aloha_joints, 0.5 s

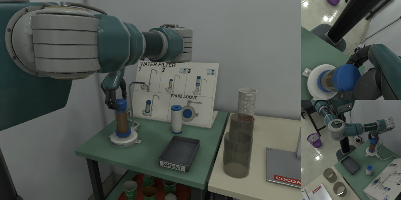R joints 82 0 -93 79 109 -96 -112, 405 137 173, 13 4 -99, -97 -20 -14, 50, tips 16 12 124, 24 78 125, 6 77 125, -10 42 56, -22 42 51. Torso joints 722. Camera -128 -504 499, 70 62 -37, 64 -76 -7
[1.423, -0.001, -1.628, 1.375, 1.910, -1.669, -1.955, 0.53, 0.016, 0.012, 0.124, 0.024, 0.078, 0.125, 0.006, 0.077, 0.125, -0.010, 0.042, 0.056, -0.022, 0.042, 0.051, 0.722]

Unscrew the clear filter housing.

[1.499, -0.127, -1.739, 1.431, 1.694, -1.883, -2.785, 0.37, 0.018, 0.048, 0.115, 0.022, 0.059, 0.121, 0.006, 0.060, 0.120, -0.011, 0.042, 0.057, -0.021, 0.041, 0.052, 0.723]
